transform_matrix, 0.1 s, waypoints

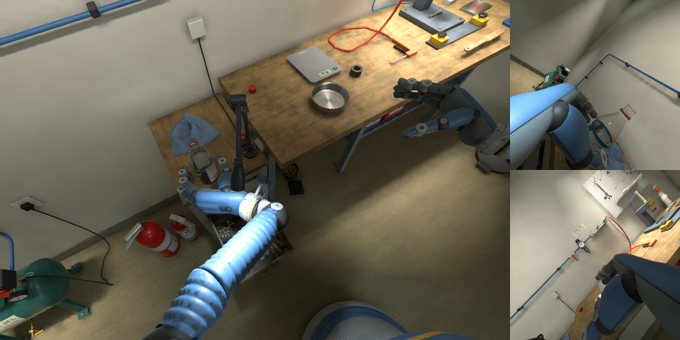R 697 -400 1036, 62 77 -14, 78 -61 11, 154, tips 26 -17 196, 37 167 198, 7 168 200, -22 168 194. L 922 229 905, 97 -9 -21, -9 -100 -1, 89, tips 27 -15 198, 37 -132 200, 7 -130 200, -22 -130 194. Camera 448 236 1599, 46 -20 -87, -49 -87 -6
right matrix: 0.001 0.782 0.624 0.697 0.175 -0.614 0.770 -0.400 0.985 0.109 -0.137 1.036; gripper: 0.154; thumb: 0.026 -0.017 0.196; index: 0.037 0.167 0.198; middle: 0.007 0.168 0.200; ring: -0.022 0.168 0.194
left matrix: 0.206 -0.092 0.974 0.922 -0.026 -0.996 -0.088 0.229 0.978 -0.007 -0.207 0.905; gripper: 0.089; thumb: 0.027 -0.015 0.198; index: 0.037 -0.132 0.200; middle: 0.007 -0.130 0.200; ring: -0.022 -0.130 0.194

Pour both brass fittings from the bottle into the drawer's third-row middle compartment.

right matrix: -0.001 0.782 0.623 0.698 0.175 -0.613 0.770 -0.400 0.985 0.110 -0.136 1.035; index: 0.037 0.167 0.199
left matrix: 0.204 -0.097 0.974 0.936 -0.026 -0.995 -0.094 0.228 0.979 -0.006 -0.205 0.902; gripper: 0.079; thumb: 0.027 -0.020 0.198; index: 0.037 -0.125 0.200; middle: 0.007 -0.123 0.200; ring: -0.022 -0.123 0.194
